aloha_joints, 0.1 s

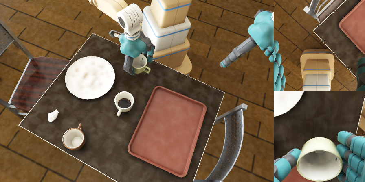R joints 0 42 113 -132 99 67, 403 -385 858, 11 10 -99, -64 77 1, 72, tips 0 -50 180, 43 48 184, 14 48 184, -14 48 184, -43 48 184. L joints 70 -9 52 8 -117 119, 627 -37 1055, 0 0 -100, 0 -100 0, 156, tips 0 97 180, 43 -93 183, 14 -93 183, -14 -93 183, -43 -93 183. Torso joints 571. Camera 880 -610 1656, -38 19 -90, 36 93 5
[1.230, -0.164, 0.916, 0.131, -2.038, 2.072, 1.00, 0.000, 0.097, 0.180, 0.043, -0.093, 0.183, 0.014, -0.093, 0.183, -0.014, -0.093, 0.183, -0.043, -0.093, 0.183, 0.008, 0.726, 1.980, -2.309, 1.728, 1.169, 0.46, 0.000, -0.050, 0.180, 0.043, 0.048, 0.184, 0.014, 0.048, 0.184, -0.014, 0.048, 0.184, -0.043, 0.048, 0.184, 0.571]

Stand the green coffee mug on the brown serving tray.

[1.230, -0.164, 0.917, 0.132, -2.039, 2.072, 1.00, 0.000, 0.097, 0.180, 0.043, -0.093, 0.183, 0.014, -0.093, 0.183, -0.014, -0.093, 0.183, -0.043, -0.093, 0.183, 0.155, 0.627, 1.841, -2.402, 1.780, 1.106, 0.36, 0.000, -0.034, 0.177, 0.043, 0.039, 0.183, 0.014, 0.038, 0.183, -0.014, 0.038, 0.182, -0.043, 0.039, 0.183, 0.571]
